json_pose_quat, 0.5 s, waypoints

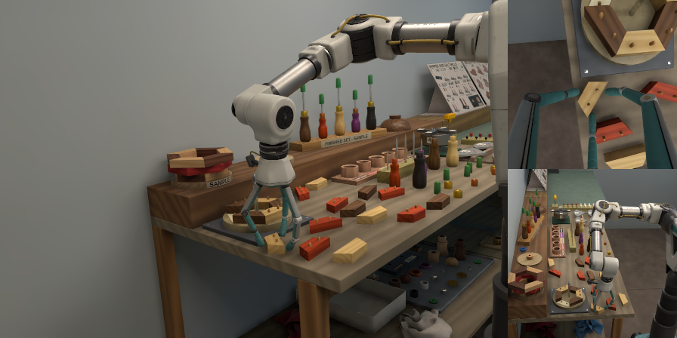R 488 70 23, 11 -11 -99, -69 -73 0, 59, tips 0 -36 199, 31 18 200, -31 18 199. Base. Camera -87 833 403, 62 -75 -22, -78 -62 -7
{"arm": {"position": [0.488, 0.070, 0.023], "rotation": [0.032, 0.927, -0.368, 0.074], "gripper": 0.059, "thumb": [0.000, -0.036, 0.199], "index": [0.031, 0.018, 0.200], "middle": [-0.031, 0.018, 0.199]}, "base": [0.000, 0.000, 0.000]}

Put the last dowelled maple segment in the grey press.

{"arm": {"position": [0.488, 0.070, 0.018], "rotation": [0.031, 0.927, -0.368, 0.074], "gripper": 0.050, "thumb": [0.000, -0.031, 0.199], "index": [0.027, 0.015, 0.200], "middle": [-0.027, 0.016, 0.199]}}
